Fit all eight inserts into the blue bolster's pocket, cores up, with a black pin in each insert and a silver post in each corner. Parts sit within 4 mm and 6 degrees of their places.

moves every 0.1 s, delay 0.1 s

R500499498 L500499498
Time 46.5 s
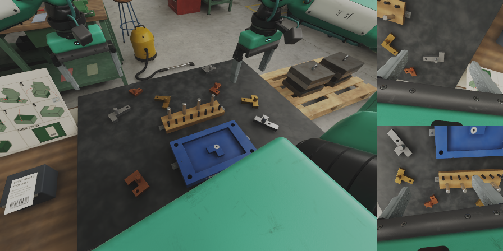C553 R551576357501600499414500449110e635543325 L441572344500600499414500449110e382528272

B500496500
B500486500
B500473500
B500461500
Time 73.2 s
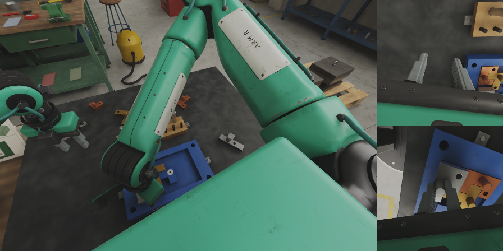C553 R476626281500600500422501563018e516529353 L419609311500600500598500519045e357559241

hold
hold
R500500500
R500501500
R501502500
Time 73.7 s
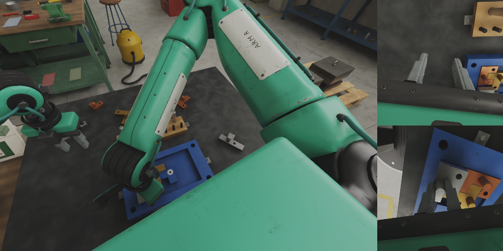C553 R476627281500600500422501563018e516529353 L419609311500600500598500519045e357559241

R501502500
R501501500
R501500500
R501500500
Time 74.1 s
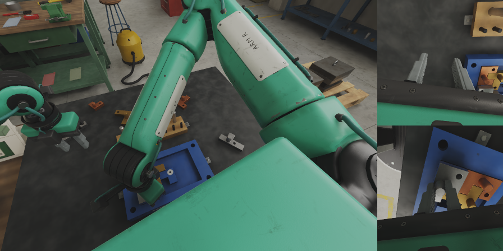C553 R476628281500600500422501563018e516530353 L419609311500600500598500519045e357559241

R501501501
R502501501
R502500500
R501500500
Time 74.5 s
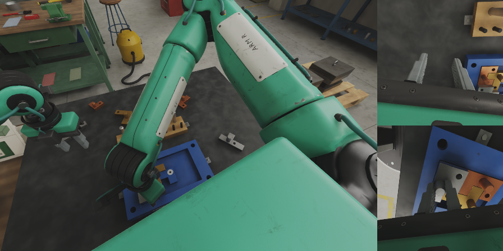C553 R476629282500600500422501563018e516531353 L419609311500600500598500519045e357559241

R501502500
R501503499
R501503499
R500502499
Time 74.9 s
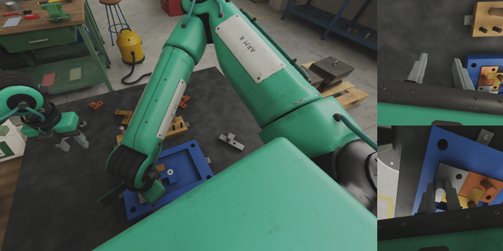C553 R476631282500600500422500563018e515532353 L419609311500600500598500519045e357559241

R500502499
R501500499
hold
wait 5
R501499500500500500510
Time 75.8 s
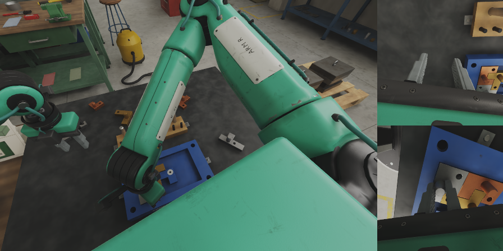C553 R476632282500600500422500563018e515533353 L419609311500600500598500519045e357559241

R501499500500500500507
hold
R501500499
R501496499
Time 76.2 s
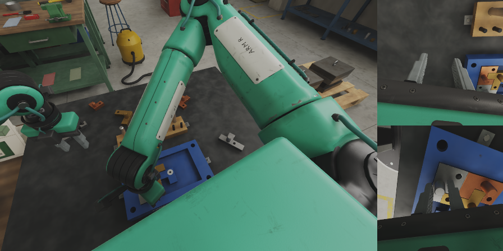C553 R476632282501600500422501563025e515533353 L419609311500600500598500519045e357559241

R502486499
R503477502
R505473508
R508472517500500500520
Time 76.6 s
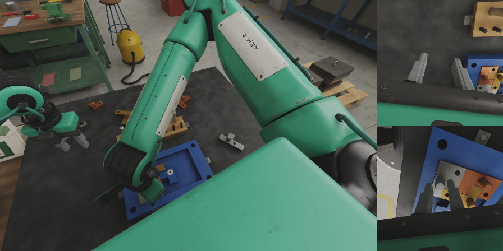C553 R476627282501600500422501563025e517529354 L419609311500600500598500519045e357559241

R513471529
R516470538e559481509
R517472540
R515477536501499500500
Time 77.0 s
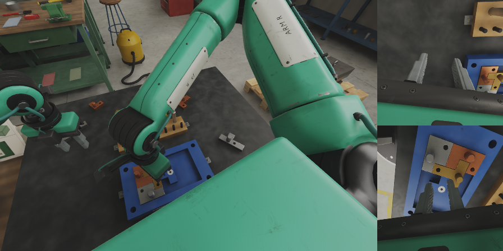C553 R481614294500600500422501563025e537521357 L419609311500600500598500519045e357559241

R513482532
R510490525
R507499517
R505503510
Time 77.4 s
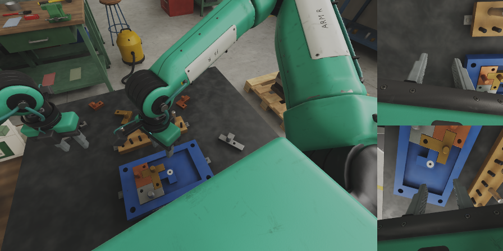C553 R486606308500600500422500562045e557519358 L419608311500600500598500519045e356559241

R503502504
hold
R500500499
hold
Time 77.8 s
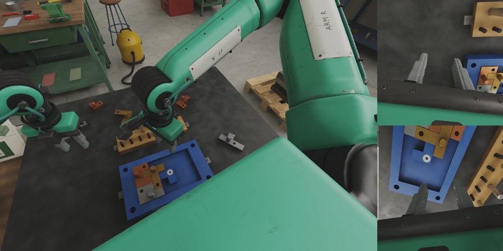C553 R488607311500600500422500562045e560520359 L419608311500600500598500519045e357559241

hold
hold
R500499499500500501500
hold
hold
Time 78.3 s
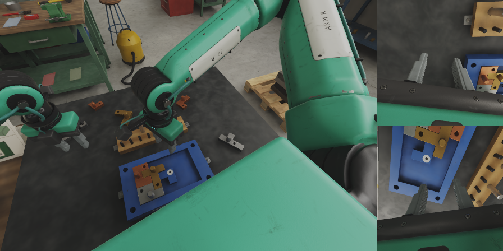C553 R487607311500600500422500562045e560520359 L419608311500600500598500519045e357559241

B499500497
B497502487
R501499498 B493505470
B490508454
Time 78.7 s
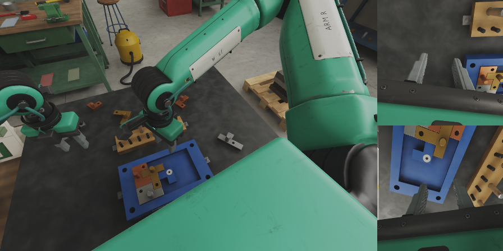C553 R487607311500600500422500562045e561520359 L419609311500600500598500519045e357559241

B487509444
B486510437
B486511436
B487510441
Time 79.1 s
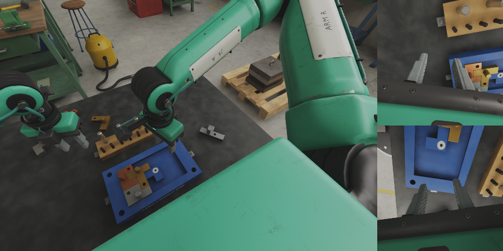C553 R487607311500600500422500562045e560520359 L419608311500600500598500519045e356559241

B489508450
B492506463
B495503481
hold
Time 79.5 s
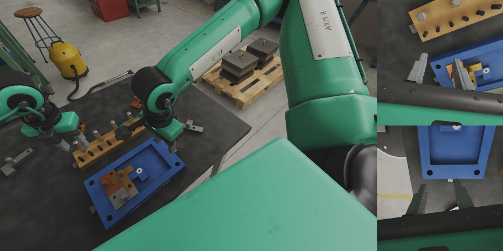C553 R487607311500600500422500562045e560520359 L419608311500600500598500519045e356559242

hold
hold
hold
hold
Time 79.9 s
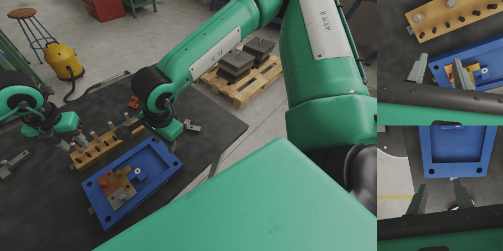C553 R487607311500600500422500562045e560520359 L419609311500600500598500519045e357559241

R503497504500499500500 L495496502
R505496512500496500500 L487495506
R508501521500490500500 L477497510500502500500
R511507529500484500500 L468501514500504500500
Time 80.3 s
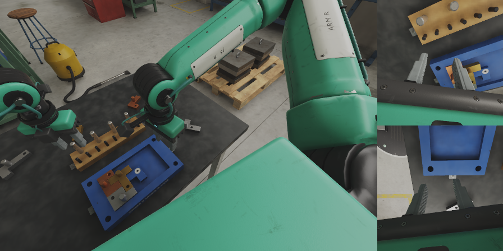C553 R488606314500600500420500560045e564521359 L416608312500600500598500519045e356558241

R513514535501478500500 L462505518500505500500
R514518539501474500500e528517500 L458508520500505500500
R515520541501473500500 L456509520500506501500
R515520541501473500500 L456510520501506501500
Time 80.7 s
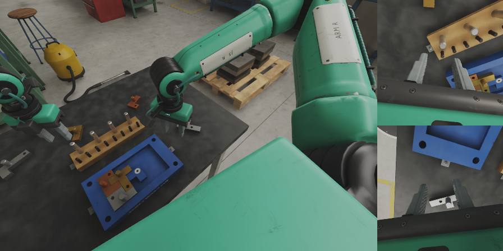C553 R493612329500600500405500532045e576528359 L400610320501600500599499512045e355559238

R514521538501474500500 L457510520501506501500
R513521536501475500500 L456511520500507500500
R511520529501479500500 L456511520500507500500
R508518522501484500500e504508500 L456512520501506501500
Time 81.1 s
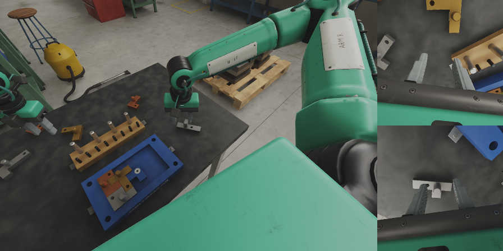C553 R499622346500600500400500493045e587536358 L380615329501600500600499502045e356561239

R505515515501490500500 L456512520501506501500
R503511508501495500500 L457512520501506501500
R502506503 L459512520501506501500
R501501500 L462512518501506501500
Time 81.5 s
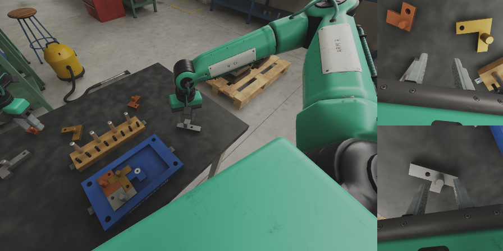C553 R502629354500600500403500476045e589539358 L360620339500600500600500492045e358563245

L467512515500504501500
L474512512500503501500
L483511509
L490509506
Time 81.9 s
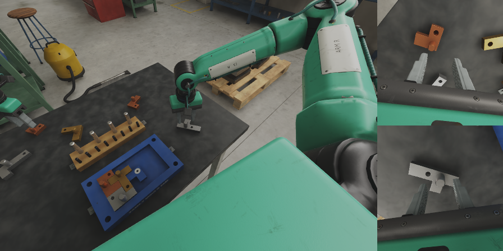C553 R502629354500600500403500475045e589539358 L345627346500600499599500485045e364565254

L495505502
hold
hold
hold
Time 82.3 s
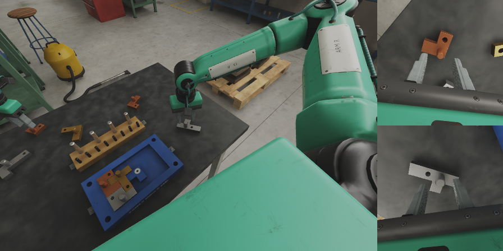C553 R502629354500600500403500475045e589539358 L342630347500600500599500485045e366566257

L501504500
L501510501
L501513500
L501512499500500500481
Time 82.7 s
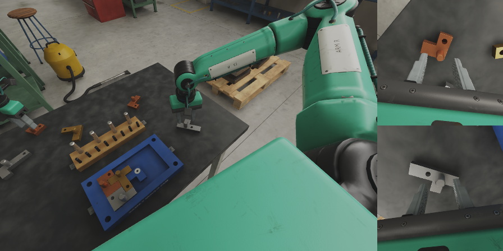C553 R502629354500600500403500475045e589539358 L342632348500600500599500485045e366567258

L501510499
L501507499
L501503499
L500501499
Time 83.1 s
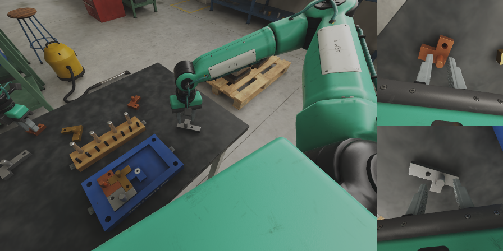C553 R502629354500600500403500475045e589539358 L342637348500600500599500485026e367570258

L500500499501500500474
hold
hold
hold
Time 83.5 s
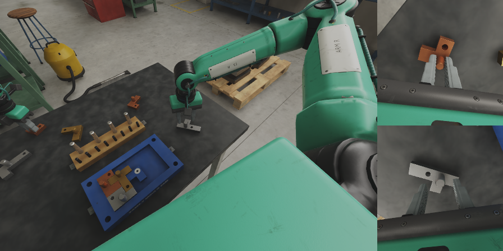C553 R502629354500600500403500475045e589539358 L342637348500600500599500485015e367570258

L501497498
L501490498
L502480497
L510469494500501500500
L519463490500502500500
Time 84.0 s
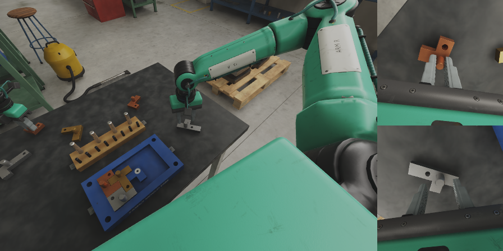C553 R502629354500600500403500475045e589539358 L342634348500600500599500485015e366568257

L529464486500504500500
L538469481500505500500
L544476478500505499500e489490481
L546481477500506499500e491492483
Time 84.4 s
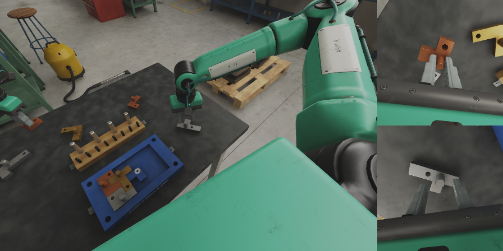C553 R502629354500600500403500475045e589539358 L354619342499600500598501480015e360562248

L547485477500506499500e493495486
L548488476499506499500e495498489
L548489476499507500500e497498493
L550492476500507500500e498499495
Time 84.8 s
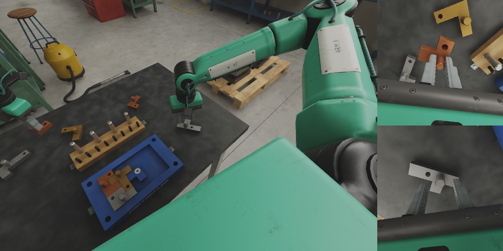C553 R502630354500600500403500475045e589539358 L374613332500600500596501471015e356559240

L549494476500506499500e498501495
L549495476500506499500e499500498
L550495476500506499500e501498503
L549496476500506499500
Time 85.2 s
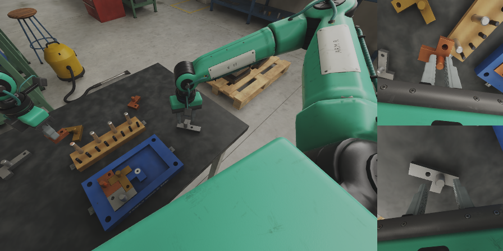C553 R502630354500600500403500475045e589539358 L395611322499600501592501461015e355559237

L550497476500506500500
L550498476499506500500
L549499476499506499500
L549500476500507499500
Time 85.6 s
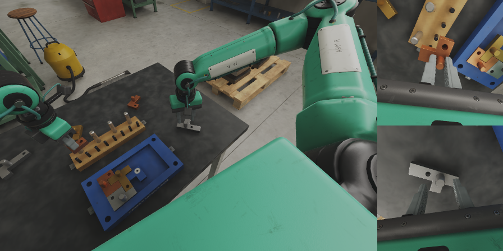C553 R502629354500600500403500475045e589539358 L417610311499600500588501453015e356558240

L549501476500507500500
L549502476500506500500
L549504476500506499500
L548507476500506499500
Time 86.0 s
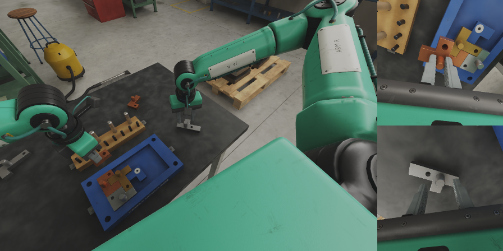C553 R502629354500600500403500475045e588539358 L438610301499600501583501445015e360560250

L545510477500506500500
L542514478500505500500e521509529
L534518483500503500500e520512524
L524521488500502500500e514514516
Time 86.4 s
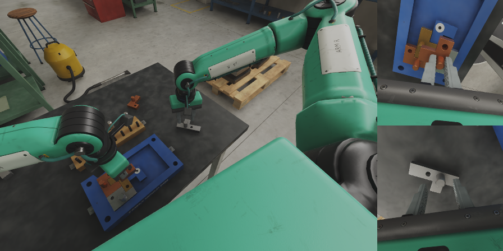C553 R502629354500600500403500475045e588539358 L458616291500600501578501438015e369564263

L512519492
L504515496
L500508498
hold
